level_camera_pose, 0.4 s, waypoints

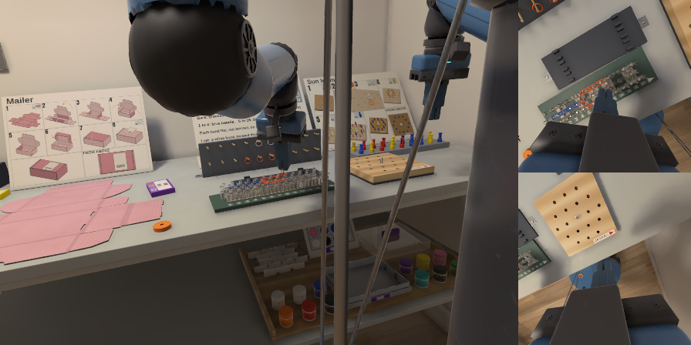R 374 87 650, 0 99 14, 100 0 -2, 2. L 44 172 643, 5 93 37, 92 11 -39, 1. Base. Camera 250, -2 28 96, 100 8 0
R594522412500599514600500498002 L511543411505593537592511461001 B500500500

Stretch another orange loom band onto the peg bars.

R594522412500599514600500498006 L509543410495588546599511490005
